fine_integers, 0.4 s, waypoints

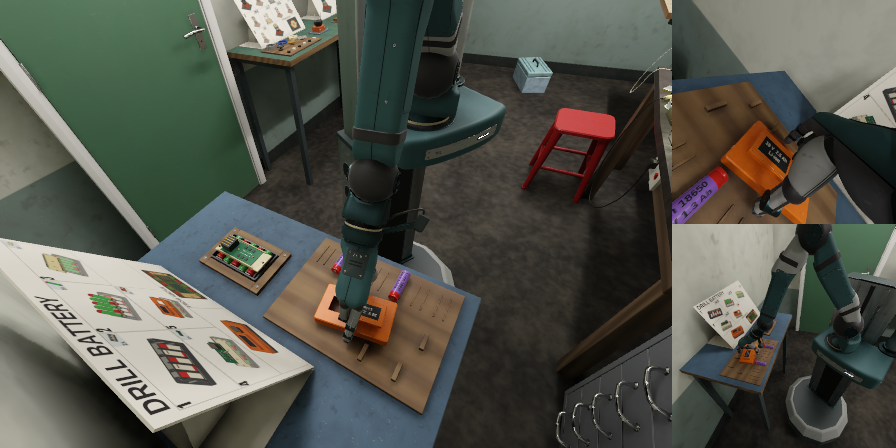R 359 -354 30, -4 -3 -100, 67 -74 0, 61, tips 15 -5 124, 15 98 125, 6 43 74. Base. Camera 589 -467 522, -64 26 -72, 44 89 -8
35896,-35394,3026,29176,11267,-706,6097,1464,-522,12409,1505,9811,12507,630,4340,7413,0,0,0

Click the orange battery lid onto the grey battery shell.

35847,-35342,2561,29154,11268,-703,6047,1471,-514,12411,1509,9820,12504,597,4332,7383,11,0,-2
